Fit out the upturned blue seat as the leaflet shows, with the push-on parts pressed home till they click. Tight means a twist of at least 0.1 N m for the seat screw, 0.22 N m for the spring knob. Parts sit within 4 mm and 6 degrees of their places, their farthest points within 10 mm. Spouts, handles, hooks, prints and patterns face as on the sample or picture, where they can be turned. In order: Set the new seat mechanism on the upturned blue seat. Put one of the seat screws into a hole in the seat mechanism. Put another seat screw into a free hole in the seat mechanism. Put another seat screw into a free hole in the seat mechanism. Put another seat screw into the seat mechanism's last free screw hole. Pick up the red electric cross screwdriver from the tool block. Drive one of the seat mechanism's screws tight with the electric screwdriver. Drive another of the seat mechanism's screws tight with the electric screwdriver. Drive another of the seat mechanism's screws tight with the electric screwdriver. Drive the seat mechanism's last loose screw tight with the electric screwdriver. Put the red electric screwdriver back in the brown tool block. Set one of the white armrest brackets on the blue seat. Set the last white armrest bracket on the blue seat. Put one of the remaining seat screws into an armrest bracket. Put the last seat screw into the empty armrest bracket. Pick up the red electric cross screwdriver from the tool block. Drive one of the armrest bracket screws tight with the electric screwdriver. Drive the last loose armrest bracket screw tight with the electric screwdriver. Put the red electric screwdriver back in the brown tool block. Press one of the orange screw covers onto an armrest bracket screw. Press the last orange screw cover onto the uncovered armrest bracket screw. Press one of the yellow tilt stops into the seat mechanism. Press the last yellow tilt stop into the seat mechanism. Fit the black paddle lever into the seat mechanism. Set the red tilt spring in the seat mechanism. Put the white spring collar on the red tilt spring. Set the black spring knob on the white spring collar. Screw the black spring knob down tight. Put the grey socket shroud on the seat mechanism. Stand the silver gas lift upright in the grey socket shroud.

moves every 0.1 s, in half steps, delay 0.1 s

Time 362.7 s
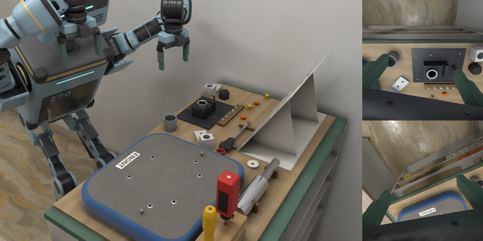C533 R418627539499600500574500568110e354609515 L493649578499600500574501567110e494624649

hold
R500496500 L500496500
R499488502e499488502 L500486500e509508492
R499476502e496476505 L498474501e512508487
R499466502e496464507 L499466502e510496488
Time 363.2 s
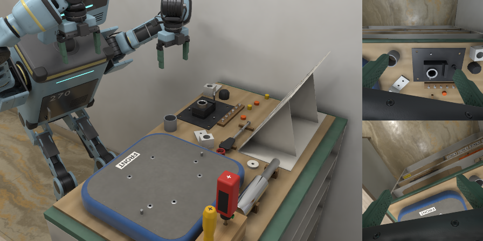C533 R418624539499600500574500568110e354606516 L492646578499600499574501567110e495625647

R498456501e497458510 L499458502e500476492
R498448501498500499500e498454512 L500448500e493460496
R500450500e498456512 L498450499498500499500e492456498
R500452500e497456512 L498452499e492456500
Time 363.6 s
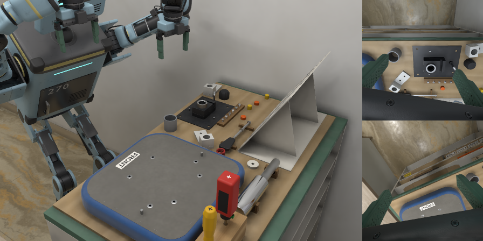C533 R417614539500600500574501568110e353597518 L492635578500600499574501567110e494617646

R500460500e496460507 L500460500e494458500
R500460500e496460507 L500460500e494458500
R500458500e498458508 L500458500e494458498
R500456500e498458508 L500456500e494456498
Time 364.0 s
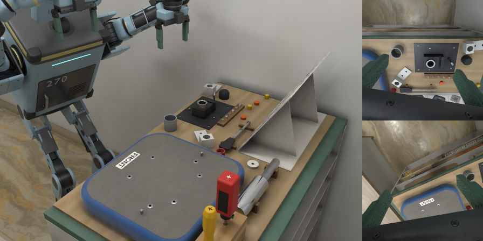C533 R417605539500600500574500568110e353590520 L492627578500600499574501567110e493610646

R500456500e498456508 L500456500e494456500
R500456500e496456507 L502456501e494456500
R500454500e498456508 L500454500501500498500e492454500
R500454500e497454510 L500452500e492452500
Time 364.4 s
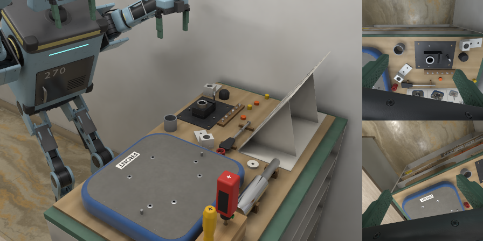C533 R417596540500600500574501568110e352580522 L492617578500600499574501567110e492601646

R500456500e496456507 L500456500e493456502
R500456500e496458505 L500458500e493456502
R500456500e496456507 L500456500e491454502
R500456500e498456508 L500458500e492458500
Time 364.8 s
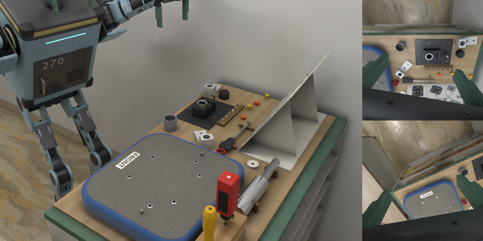C533 R417584540500600500574500568110e352568524 L492606578500600499574500567110e490588646

R501464498e496460505 L500464500e494460500
R503476497e496464501 L502476499e493464504
R504490495502500501500e498480499 L503492497501500502500e496478501
R503500497 L503502497e499492498
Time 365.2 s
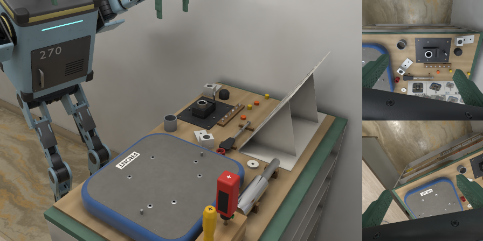C533 R417579539500600500574501568110e351561525 L492600578500600499574500567110e489582647

Le501504496
hold
hold
hold
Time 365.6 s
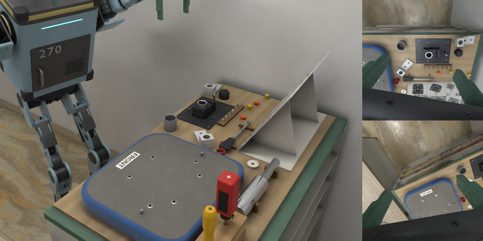C533 R418580539499600501574500568110e351561524 L493601578499600500574501567110e489582646

R499512502500510500500 L489514507506502502500
R502528501500520500500 L480532517513502506500e504504507
R502542501500530500500 L471556529520504510500e503498518
R499548504500534500500 L459570538526506512500e499490523
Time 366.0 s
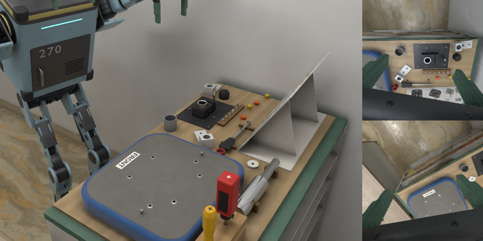C533 R418584539499600500580500560110e350561523 L490606580496600506575499566110e489582647

R499552504500536500500 L453582546531506515500e497488516
R501550502500536500500 L450586550533506516500e497490510
R501550502500536500500 L450588548533506516500e504508501
R501552502500536500500 L450588548532506518500e511526491
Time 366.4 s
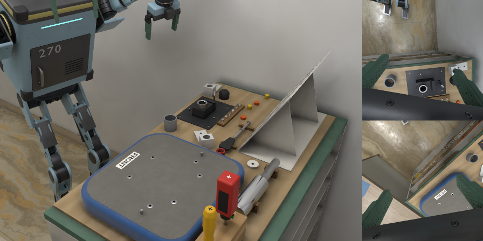C533 R418596540499600500594501533110e347564519 L478627591485594532579492561110e489581650

R501552504500536500500 L450586548534506519500
R501550504501536498500 L453586546533506516500
R499552502501536498500 L455590545530508513500
R499550502500536500500 L458590542524508511500e511540484
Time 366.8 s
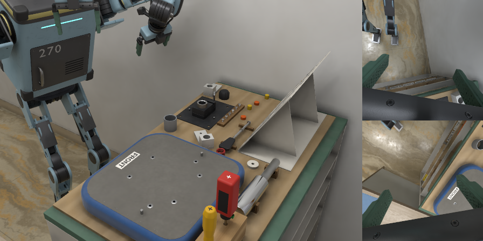C533 R418607541500600501600500509110e346565517 L469644600478583552582488555110e492588648

R501550504500536500500 L463594539518508510500e511542484
R501550504500536500500e499504498 L470596537514506508500e510548486
R501550502500536500500e499500498 L477598535509506505500e512550489
R501548502501536498500e499500498 L482598532502508501500e508550494
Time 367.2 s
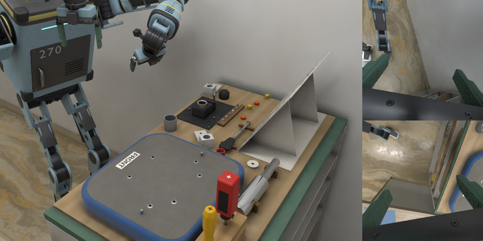C533 R418618541499600500598501482110e345567516 L462664608475573563586486549110e494598644

R501556502500536500500 L485608531496510499500e512560503
R501552502500536500500 L490606526490508497500e509558505
R501550504500536500500 L498608522485508494500e507550511
R501552504500536500500 L502610521481508492500e505546510
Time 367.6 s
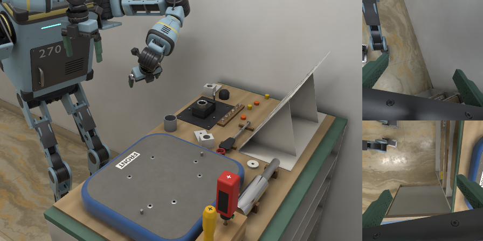C533 R418629542500600500590501456110e346568515 L459688615481576562589487544110e496610644

R501550504501536498500 L503608520479508492500e504544514
R501554502500536500500 L503612520478508491500e504562522
R501550502500534500500 L503608518478508491500e502566528
R501548504500532500500 L503602520479508492500
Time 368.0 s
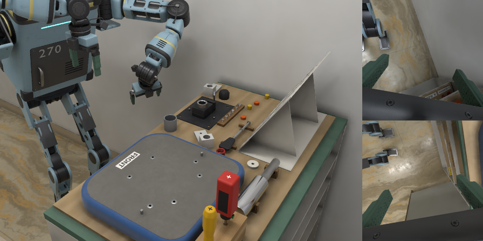C533 R418641542500600500574500433110e348569515 L459712619489585551591487540110e497621646

R499528502501520498500 L501562511487506494500
R500510500501508498500 L499520502
hold
hold
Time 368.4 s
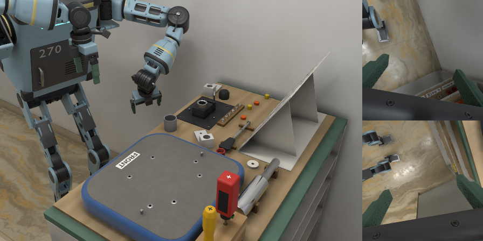C533 R418646543500600500565500424110e349570515 L460723621494589545591487538110e497629649

R501520502500514500500 L502546507490504497500e498536520
R501542502500530500500 L504592516481506492500e491562529
R501554504499536502500 L502614521479508492500e488574534
R501552502500536500500 L503610518478510491500e484570533
